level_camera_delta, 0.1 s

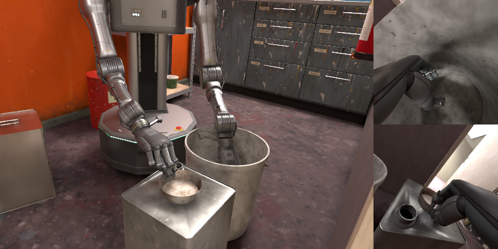R -34 493 696, 28 89 -37, 56 -46 -69, 4, tips 17 44 147, 29 65 149, 6 67 149, -12 51 67, -26 49 61. L 172 662 887, -6 98 21, -26 -22 94, 61, tips 17 -16 148, 25 -94 149, 5 -95 149, -15 -95 144, -32 -97 130. Camera 898, 2 42 91, 100 -5 0

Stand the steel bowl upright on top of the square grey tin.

R496483505500500500520t501489501i499513500m501511500r501497506l501497505 L502442507497502499501t500500500i500500500m501500500r500500500l500501500
